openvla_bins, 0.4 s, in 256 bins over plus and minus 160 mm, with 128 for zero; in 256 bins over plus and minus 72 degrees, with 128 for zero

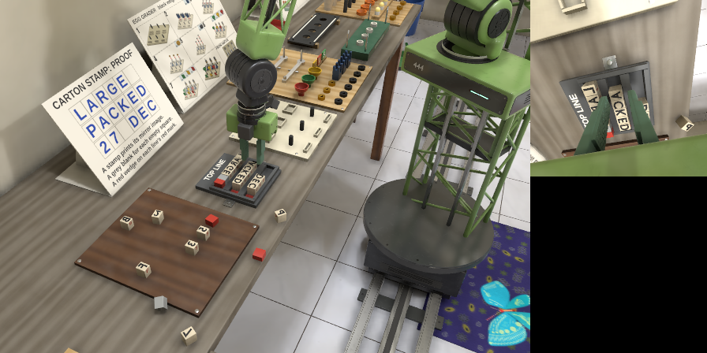R -30 -39 1204, 0 77 64, 92 26 -31, 30. Base. Camera 1611, 0 -77 -64

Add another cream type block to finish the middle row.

155 162 71 128 93 99 72 128 128 128
